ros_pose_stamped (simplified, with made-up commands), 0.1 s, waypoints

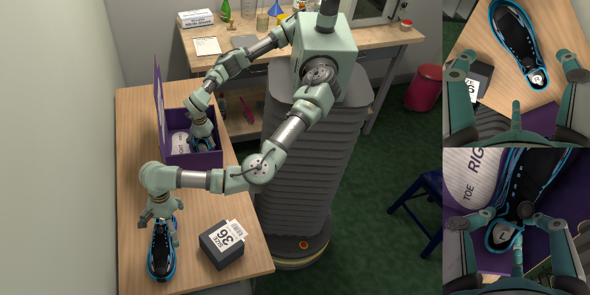R 440 131 929, -10 -8 -99, -96 -26 12, 49, tips 0 -46 147, 18 11 144, -24 18 146. L 517 557 990, 0 3 -100, 100 6 0, 142, tips 0 79 147, 68 -40 147, -68 -40 146. Base. Camera 288 1109 1941, 6 -69 -72, -100 -8 -1
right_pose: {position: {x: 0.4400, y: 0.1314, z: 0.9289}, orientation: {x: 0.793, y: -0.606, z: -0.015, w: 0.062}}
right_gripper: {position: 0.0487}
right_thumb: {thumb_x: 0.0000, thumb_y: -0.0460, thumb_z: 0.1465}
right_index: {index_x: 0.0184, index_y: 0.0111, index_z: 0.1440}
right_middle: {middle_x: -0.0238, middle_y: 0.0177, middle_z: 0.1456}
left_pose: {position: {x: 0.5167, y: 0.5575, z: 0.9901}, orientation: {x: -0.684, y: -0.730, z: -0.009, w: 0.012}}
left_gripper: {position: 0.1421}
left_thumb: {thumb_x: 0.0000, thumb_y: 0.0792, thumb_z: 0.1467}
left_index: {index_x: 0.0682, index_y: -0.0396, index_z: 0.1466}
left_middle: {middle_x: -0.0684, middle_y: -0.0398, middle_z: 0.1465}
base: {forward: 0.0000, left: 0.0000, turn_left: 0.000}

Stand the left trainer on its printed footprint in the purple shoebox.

right_pose: {position: {x: 0.4378, y: 0.1270, z: 0.9297}, orientation: {x: 0.792, y: -0.607, z: -0.018, w: 0.065}}
right_gripper: {position: 0.0338}
right_thumb: {thumb_x: 0.0000, thumb_y: -0.0335, thumb_z: 0.1445}
right_index: {index_x: 0.0144, index_y: 0.0045, index_z: 0.1417}
right_middle: {middle_x: -0.0178, middle_y: 0.0081, middle_z: 0.1431}
left_pose: {position: {x: 0.5172, y: 0.5581, z: 0.9897}, orientation: {x: -0.684, y: -0.730, z: -0.009, w: 0.012}}
left_index: {index_x: 0.0686, index_y: -0.0400, index_z: 0.1464}
left_middle: {middle_x: -0.0684, middle_y: -0.0398, middle_z: 0.1464}
base: {forward: 0.0001, left: 0.0002, turn_left: 0.000}
